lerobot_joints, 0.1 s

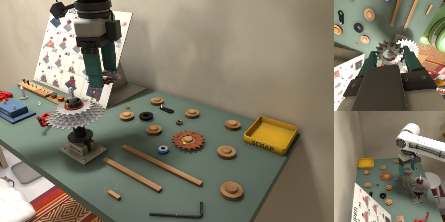R joints -90 72 96 115 -71 -92 29, 650 182 183, 0 0 -100, -81 -58 0, 70. Torso joints 545. Base. Camera 363 -317 395, 60 63 -48, 71 -70 -2
{"j1.pos": -90.2, "j2.pos": 71.6, "j3.pos": 96.5, "j4.pos": 115.3, "j5.pos": -70.5, "j6.pos": -92.1, "j7.pos": 28.7, "grip.pos": 75, "t1.pos": 544.9, "forward.pos": 0.0, "left.pos": 0.0, "turn_left.pos": 0.0}

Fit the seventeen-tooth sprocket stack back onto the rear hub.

{"j1.pos": -98.3, "j2.pos": 73.4, "j3.pos": 97.4, "j4.pos": 121.5, "j5.pos": -71.9, "j6.pos": -92.3, "j7.pos": 26.9, "grip.pos": 64, "t1.pos": 544.2, "forward.pos": 0.1, "left.pos": 0.0, "turn_left.pos": 0.0}
